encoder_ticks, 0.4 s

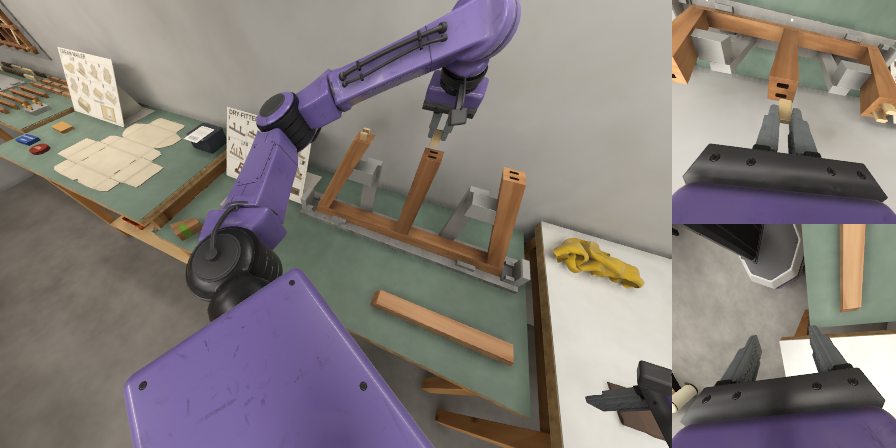R joints 121 63 61 118 79 110 -104, 390 -245 282, -26 5 -97, 86 47 -20, 68. L joints 101 49 107 91 -48 -138 118, 571 284 453, 30 14 -94, -46 89 -1, 18. Torso joints 755. Base. Head 52 54. Camera 96 57 742, 36 46 -81, 79 -62 0
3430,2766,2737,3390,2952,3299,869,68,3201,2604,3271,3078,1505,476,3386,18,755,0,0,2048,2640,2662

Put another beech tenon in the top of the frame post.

3427,2768,2736,3391,2951,3295,869,68,3164,2586,3284,3069,1446,495,3372,0,757,0,0,2048,2639,2662
